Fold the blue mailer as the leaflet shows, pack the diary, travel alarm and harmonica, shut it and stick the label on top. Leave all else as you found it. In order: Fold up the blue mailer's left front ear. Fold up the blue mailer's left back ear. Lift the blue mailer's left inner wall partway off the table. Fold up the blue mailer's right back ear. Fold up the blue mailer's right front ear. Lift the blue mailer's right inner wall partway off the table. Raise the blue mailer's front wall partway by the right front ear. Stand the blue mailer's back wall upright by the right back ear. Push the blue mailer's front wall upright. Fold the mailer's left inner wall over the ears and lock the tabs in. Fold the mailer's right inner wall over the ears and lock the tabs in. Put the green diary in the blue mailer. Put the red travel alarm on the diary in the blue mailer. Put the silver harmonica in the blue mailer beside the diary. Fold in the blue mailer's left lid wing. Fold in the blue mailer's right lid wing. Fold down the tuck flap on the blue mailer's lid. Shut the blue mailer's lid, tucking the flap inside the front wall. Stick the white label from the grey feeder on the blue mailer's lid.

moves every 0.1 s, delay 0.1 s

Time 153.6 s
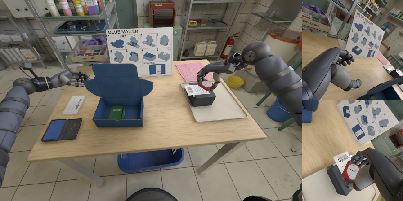C548 R560597363501600500436500577051t515514624i521579626m504580625r488579622l472590609e618577284 L412598375594534499499501400056t515489624i521418626m504418625r487418622l473415609e383592274

R439500473500481500500
R439500474500482500500
R439500475499483501500
R441500475499484501500
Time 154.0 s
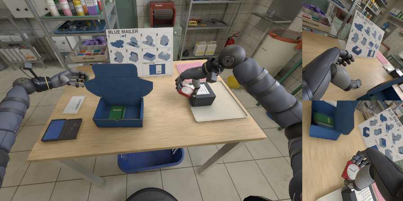C548 R534597352501600501417500556051t515514624i521579626m504580625r488579622l472590609e609581293 L412598375594534499499501400056t515489624i521418626m504418625r487418622l473415609e383592274

R442499476500484500500
R444499478500485500500
R445500480500486500500
R443501486500487501500
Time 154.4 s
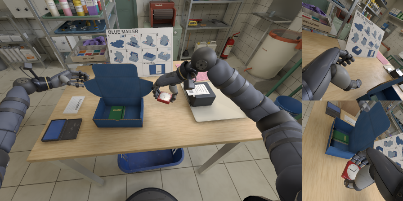C548 R509596341501600500406501535051t515514624i521579626m504580625r488579622l472590609e595585303 L412599375594534499499500400056t515489624i521418626m504418625r487418622l473415609e383592274

R440502492500487501500
R436504499500487501500
R433505504500487500500
R436507508500488500500
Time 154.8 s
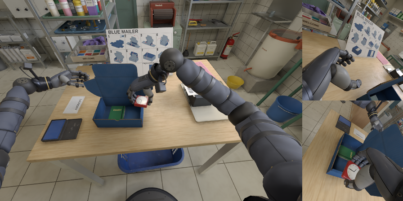C548 R483598338500600500401500516051t515514624i521579626m504580625r488579622l472590609e574585312 L412598375594534499499501400056t515489624i521418626m504418625r487418622l473415609e383592274

R443509509501490501500
R456511508501494501500
R469513506501497501500
R481522504
